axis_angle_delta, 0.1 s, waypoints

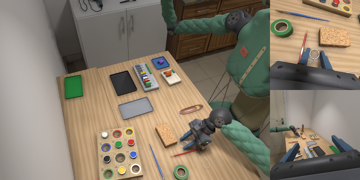R 565 -405 1226, 49 87 -7, 81 -43 41, 110. L 686 326 856, 61 -5 -79, -7 -100 0, 34. Camera 1027 702 1758, -18 -63 -75, -96 29 -1

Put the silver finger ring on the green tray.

right position: 0.0 0.1 0.0; rotation: -0.68 -0.73 0.05 0.1
left position: 0.2 0.1 3.8; rotation: 0.22 0.94 -0.25 0.6; gripper: 2.8
